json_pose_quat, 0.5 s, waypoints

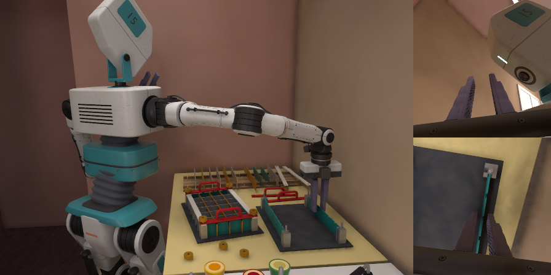R 245 -717 863, 1 0 -100, 55 -83 0, 20. L 233 -26 1330, -14 -65 74, -92 36 14, 30. Base. Camera -838 -883 1347, 85 48 -21, 48 -87 -3
{"right": {"position": [0.245, -0.717, 0.863], "rotation": [0.000, -0.957, -0.289, -0.004], "gripper": 0.020}, "left": {"position": [0.233, -0.026, 1.330], "rotation": [0.784, 0.251, -0.254, 0.507], "gripper": 0.030}, "base": [0.000, 0.000, 0.000]}

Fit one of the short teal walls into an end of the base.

{"right": {"position": [0.282, -0.680, 0.916]}}
